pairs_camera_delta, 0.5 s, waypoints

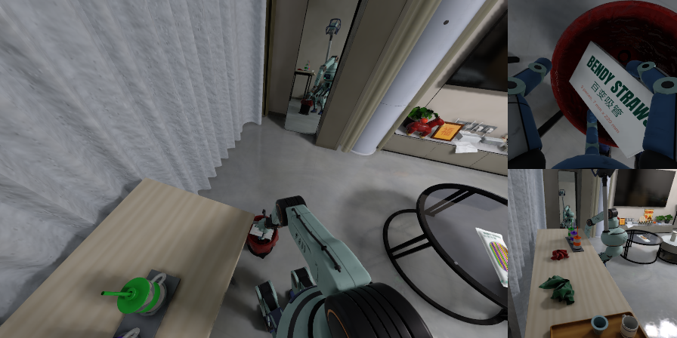R 32 410 1163, -38 46 80, 85 51 11, 105, tips 0 -67 147, 51 29 147, -49 27 147. Base. Head -18 50. Camera 1451, 0 -64 -77

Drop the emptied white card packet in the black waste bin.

position x=+0 y=-2 z=-3 grip=+26 thumb thumb_x=+0 thumb_y=-14 thumb_z=+0 index index_x=+16 index_y=+10 index_z=+0 middle middle_x=-18 middle_y=+11 middle_z=+0 | base forward=+0 left=+0 turn_left=+0.0 | head pan=+0.1 tilt=+0.0
